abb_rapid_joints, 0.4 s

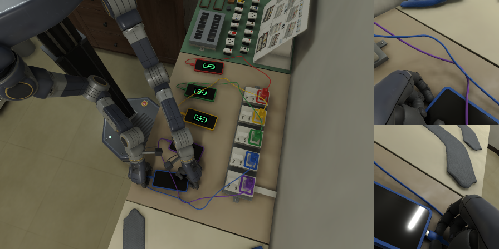R joints 100 -33 -94 91 -58 -64 63, 486 -165 -5, 16 11 -98, 49 -87 -2, 0, tips 18 35 106, 19 56 107, 6 46 63, -10 43 56, -22 42 51. L joints -17 41 -14 48 14 -53 37, 612 -77 1, -13 -43 -89, -99 -2 15, 17, tips 19 -27 103, 16 -74 107, 6 -44 67, -10 -41 60, -21 -40 54. Torso joints 580. Base. Camera 708 -115 920, -26 25 -93, 75 66 -4
T_ROB_R: MoveAbsJ [99.9,-32.5,-93.8,90.6,-57.8,-64.0,63.1], vmax, fine, tool0;
T_ROB_R: g_MoveTo 0.2;
T_ROB_R: Set_thumb [18.1,35.4,105.7];
T_ROB_R: Set_index [18.7,55.7,107.0];
T_ROB_R: Set_middle [6.3,45.6,62.6];
T_ROB_R: Set_ring [-9.8,43.1,55.9];
T_ROB_R: Set_little [-22.3,41.5,51.0];
T_ROB_L: MoveAbsJ [-16.6,41.5,-13.7,48.2,14.5,-52.8,36.6], vmax, fine, tool0;
T_ROB_L: g_MoveTo 16.9;
T_ROB_L: Set_thumb [19.0,-27.2,103.1];
T_ROB_L: Set_index [16.4,-74.3,107.1];
T_ROB_L: Set_middle [6.4,-43.9,67.5];
T_ROB_L: Set_ring [-9.9,-41.2,60.2];
T_ROB_L: Set_little [-21.1,-40.1,54.3];
Set_torso [579.9];
Set_base [0.0,0.0,0.0];

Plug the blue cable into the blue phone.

T_ROB_R: MoveAbsJ [100.8,-32.8,-94.7,89.7,-57.0,-62.7,62.3], vmax, fine, tool0;
T_ROB_R: g_MoveTo 0.0;
T_ROB_R: Set_thumb [22.9,57.9,90.6];
T_ROB_R: Set_index [24.0,35.7,92.1];
T_ROB_R: Set_middle [6.3,45.6,62.7];
T_ROB_R: Set_ring [-10.1,43.6,55.4];
T_ROB_R: Set_little [-22.1,41.5,51.1];
T_ROB_L: MoveAbsJ [-17.1,40.8,-13.9,47.4,14.7,-52.1,36.4], vmax, fine, tool0;
T_ROB_L: g_MoveTo 1.8;
T_ROB_L: Set_thumb [17.1,-28.4,105.0];
T_ROB_L: Set_index [17.3,-65.4,105.3];
T_ROB_L: Set_middle [6.4,-44.5,62.6];
T_ROB_L: Set_ring [-10.2,-42.5,56.5];
T_ROB_L: Set_little [-21.1,-41.1,52.3];
